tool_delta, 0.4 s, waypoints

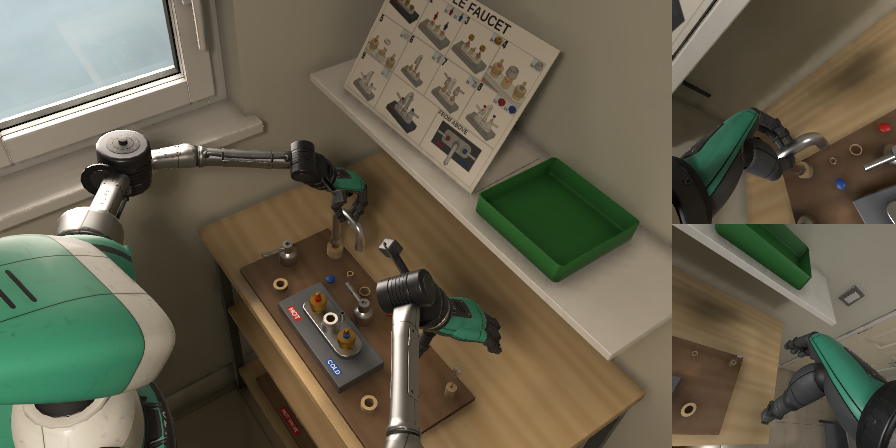R 200 910 598, 0 100 0, 95 0 31, 96, tips 15 -12 123, 21 106 124, 4 106 125, -13 107 122, -28 104 102. L 44 1050 1022, 0 100 0, -83 0 -56, 15, tips 15 -31 124, 24 -61 125, 6 -61 125, -10 -40 60, -21 -40 55. Base. Camera 1237, 1 73 69, 100 -2 0

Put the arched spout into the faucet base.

R500499500 L525530455500501528486t504467485i497518493m499517492r500499497l500499497 B500500500
